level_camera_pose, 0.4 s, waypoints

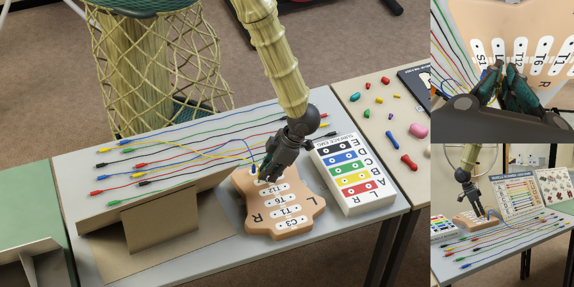R 116 1390 1133, -36 93 0, -2 -1 -100, 11. Camera 1464, -2 74 67, 100 2 0
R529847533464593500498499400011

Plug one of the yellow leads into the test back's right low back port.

R529850533464593500498499400000
